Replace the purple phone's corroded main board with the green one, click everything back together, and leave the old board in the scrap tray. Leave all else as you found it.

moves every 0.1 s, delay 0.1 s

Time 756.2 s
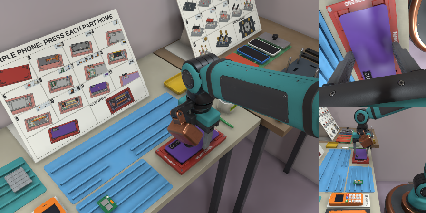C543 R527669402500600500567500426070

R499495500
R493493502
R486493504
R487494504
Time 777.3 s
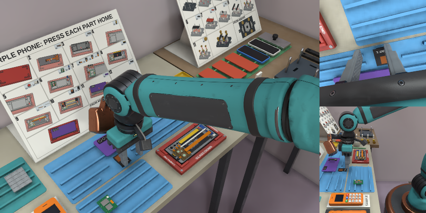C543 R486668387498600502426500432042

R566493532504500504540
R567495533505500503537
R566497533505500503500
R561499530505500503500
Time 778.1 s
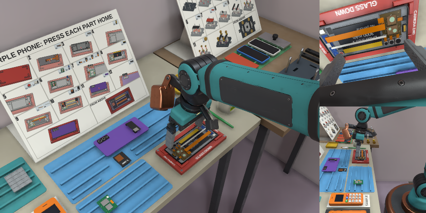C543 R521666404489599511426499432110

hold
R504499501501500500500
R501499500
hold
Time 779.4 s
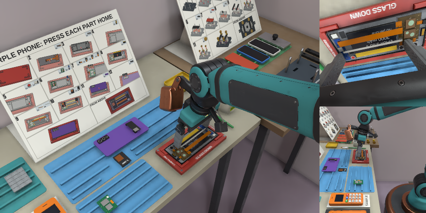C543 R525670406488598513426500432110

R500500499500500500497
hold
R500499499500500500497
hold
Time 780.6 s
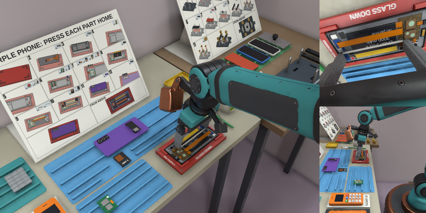C543 R525670406488598513426500432106

R504498503501500499500
R505498504
hold
hold
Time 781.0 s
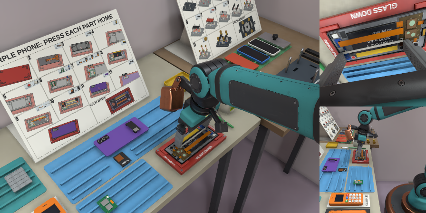C543 R525669406488598513426500432106

R502499500
R500498498500500500500
R499498498
R499497498
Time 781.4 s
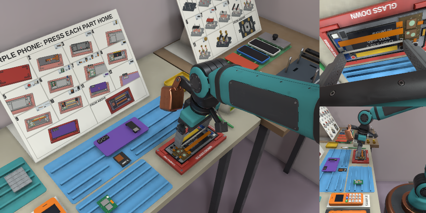C543 R525669406488598513426500433106

R500497499
hold
hold
hold
R500496500500500500507
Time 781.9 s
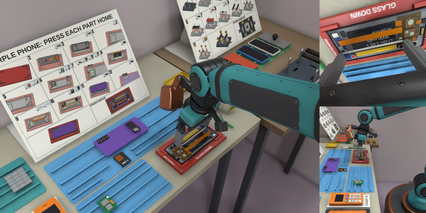C543 R525669406488598513426500433106

R498494503
R494492510
R488493519
R480495532
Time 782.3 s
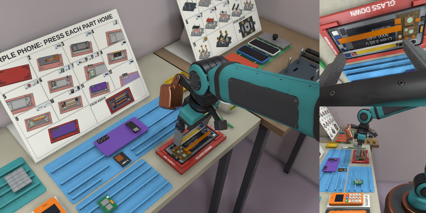C543 R524667407488598513426500433107

R474499542500500500507
R471503546
R472508545
R478512535
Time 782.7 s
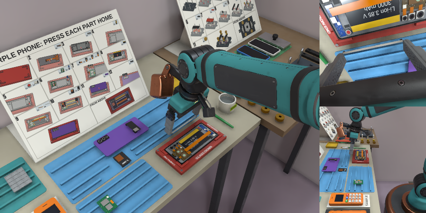C543 R516667420489599512426500433107

R485514525
R491513514
R496511506
R498508502
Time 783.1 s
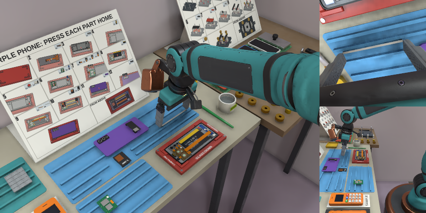C543 R511672428489599513426500433107

R500506500
hold
hold
hold
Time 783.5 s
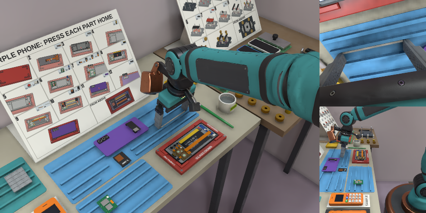C543 R511674428488598513426500433107

R500499499500500500510
hold
R500497499
R500492499
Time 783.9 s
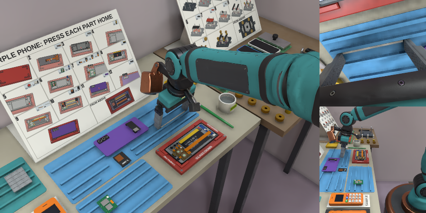C543 R511674429488599513426500433110

R502487498501496500500
R504484496501490501500
R507485493500483501500
R510487491500479502500
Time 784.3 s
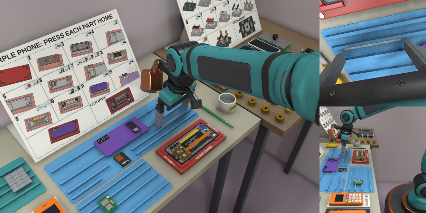C543 R512670428487598512432500427110

R512490489500476501460
R514492488500476502460
R514493486500475501460
R515495486500475501460
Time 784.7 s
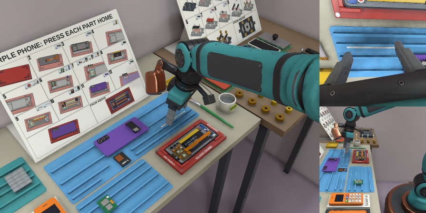C543 R515668424483598508453499412060

R515496487500475501460
R515496487500476502476
R515496487500476502500
R515497487500476502500
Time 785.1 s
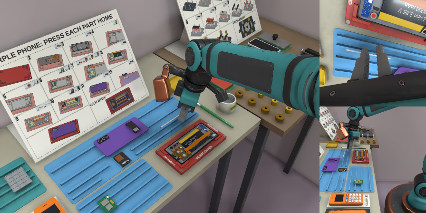C543 R520667421479598504477499403015

R515498486500475501500
R514498486500475501500
R515498486500475501500
R515498487500475501500
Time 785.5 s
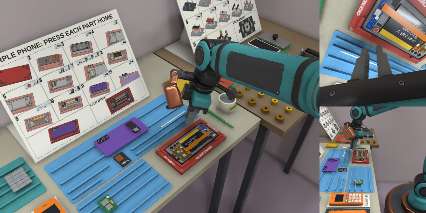C543 R524666417478598499501499400015

R515498487500476501500
R515498487500476501500
R515498486500476501500
R515499486499475501500
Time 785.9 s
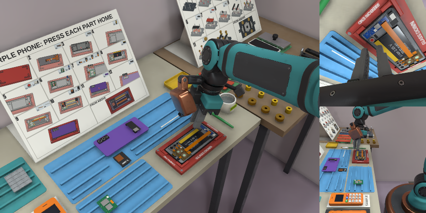C543 R529666413478597492530499405015

R515499486499475501500
R515500487499475501500
R514500487500476501500
R513501488500477501500
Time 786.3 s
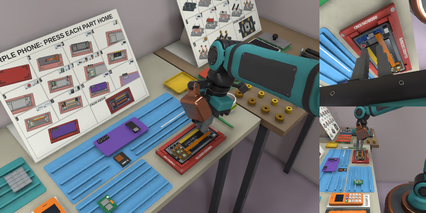C543 R533666409479597486554500416015

R511501490500481501500
hold
hold
hold
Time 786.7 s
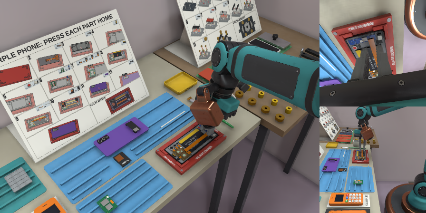C543 R536667407481597483567500426015

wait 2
R500502499
R500505499
R500507499
R501506499
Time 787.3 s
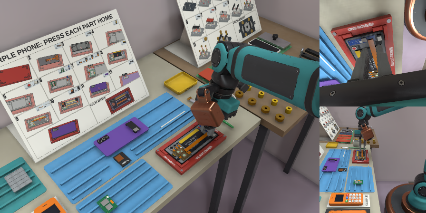C543 R536668407481597483568500426015

R501505499
hold
hold
hold
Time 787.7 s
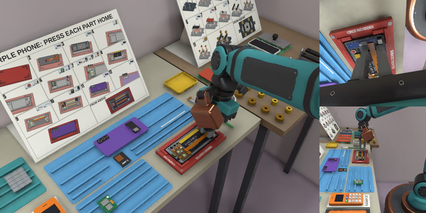C543 R536670407481597483568500426015

R500499499500500500497
hold
R500499499500500500497
hold
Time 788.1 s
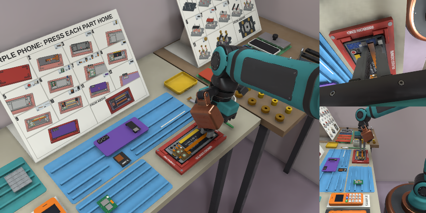C543 R536670407481597483568500426012

hold
hold
R503499499500500500495
R505499499500500499495
hold
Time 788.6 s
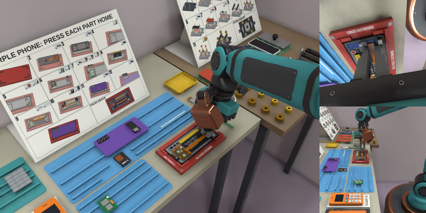C543 R536670407481597482567500426009

R505499499
R504498499
R504497499
R504496499
hold
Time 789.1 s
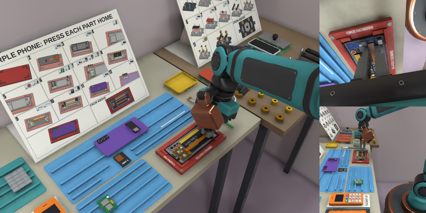C543 R536670406481597483568500426009

hold
hold
R500497500500499500500
R498497500
hold
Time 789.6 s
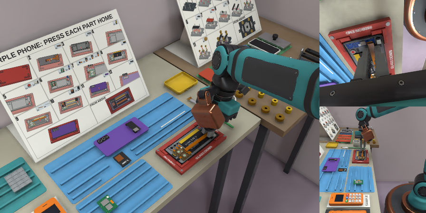C543 R536669406481597482567499426009

hold
R499499499501500501500
R500499499
hold
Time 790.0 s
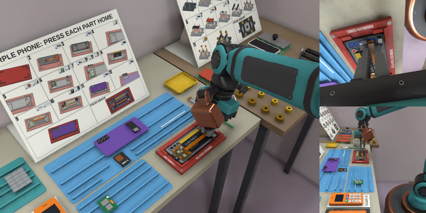C543 R536669407481597482568500426009

R500499499500500500500
R500498500500500500507
R499496501
R497493504
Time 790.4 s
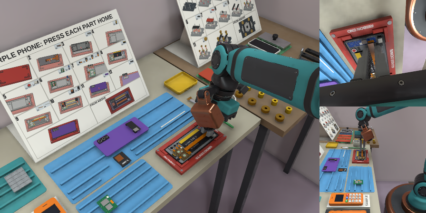C543 R536669407481597483568500426009

R491493511
R484493521500500500507
R474495534
R467497545
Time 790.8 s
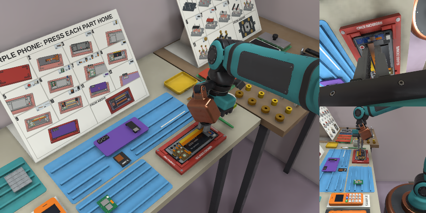C543 R533667411481597483568500426009

R461499552
R459501555
R459504554
R462508550
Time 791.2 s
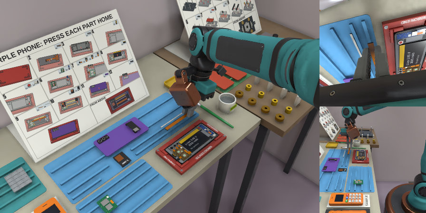C543 R521667427481597482568499426009

R469511541
R477512531
R485512519
R491510510
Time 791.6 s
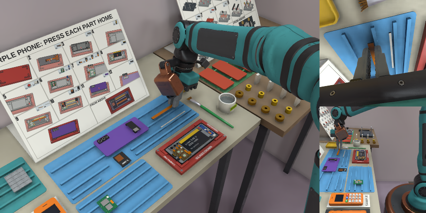C543 R511671441481597482568500426009

R496509504
R499506501
hold
hold
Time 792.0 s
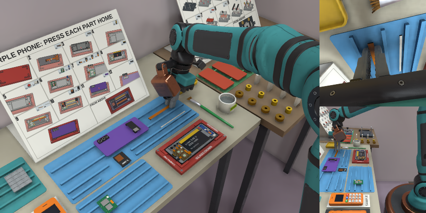C543 R510673442481597483568500426009

hold
R501500499500500500510
R501500499500500500508
hold
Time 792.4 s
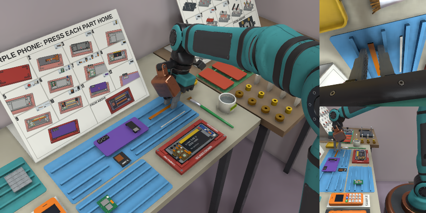C543 R510674442481597482568500426019

hold
R500498499
R500494499
R500490498500501500500
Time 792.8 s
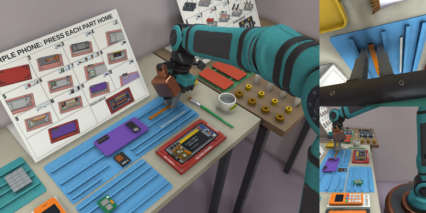C543 R510674442481597482568500426017

R502485494500507499500
R504484489500514497500
R507485484500520496500
R509487480500523496540
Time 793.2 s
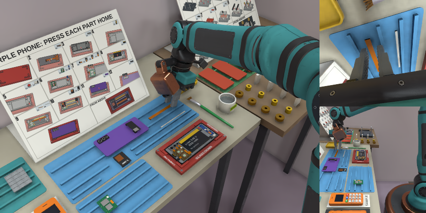C543 R511670440481597484559498419017

R510491478500524496540
R510492477500524496540
R510495476500524495540
R510495476500524495500
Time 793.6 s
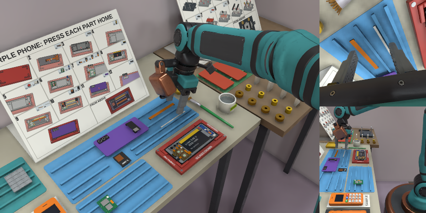C543 R514667433482598489536496407080

R510496476500524495500
R510496476501524496500
R511497476500524496500
R511497475500525496500
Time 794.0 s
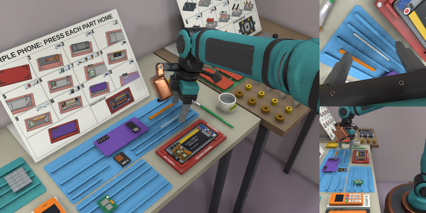C543 R517667426485599493511495401081

R511498476500525495500
R510498476500525495500
R510498476500524495500
R510498476500524496500
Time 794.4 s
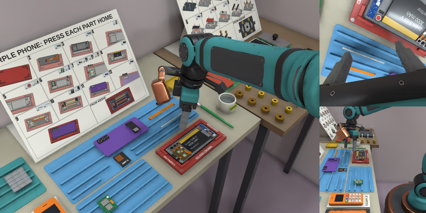C543 R520666419489599497484495401081

R510499475500524496500
R511499475500524496500
R511499475500524495500
R511500476500525495500
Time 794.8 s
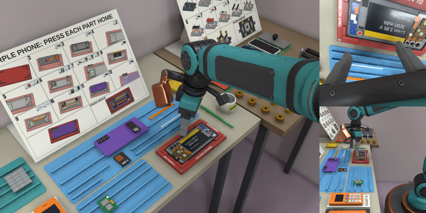C543 R522666412492600499462496408081

R510500476500525495500
R510501476500524496500
R509501478500523496500
R508502482500521496500
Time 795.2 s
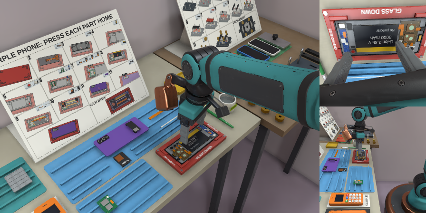C543 R526667404497600500436498423081

R505502488500515497500
hold
hold
hold
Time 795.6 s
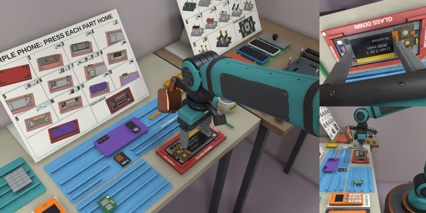C543 R527668401500600500427500432081

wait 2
R501502499
R501505498500501500500
R501507498
R501507499
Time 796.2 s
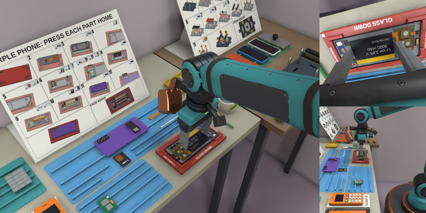C543 R527669401500600500426500432081

R501505499
R501504499
hold
hold
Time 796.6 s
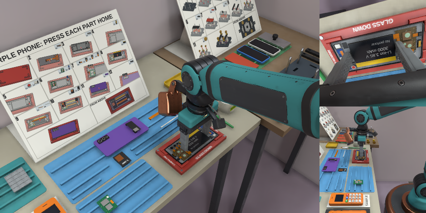C543 R527671401500600500426500433081

hold
R500500499500500500497
hold
R500500499500500500497
hold
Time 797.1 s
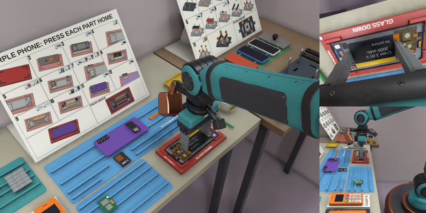C543 R527671401500600500426500433078

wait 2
R501498499500500500490
R501497500
R502497501501500500500
R503497502
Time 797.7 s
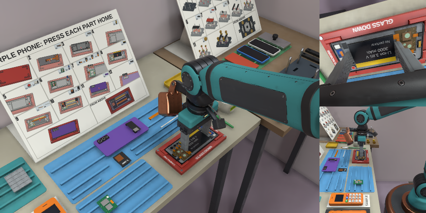C543 R527671401500600500426500433077

R505497503502500499500
R506498504502500498500
hold
hold
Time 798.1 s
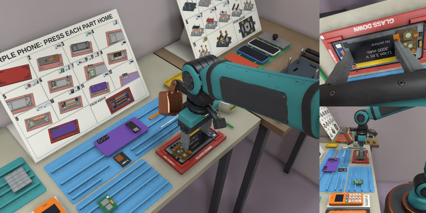C543 R527670402500600500426501433077

R502499501501500499500
R499498498500500500500
R499498498
R499497498
R500497499
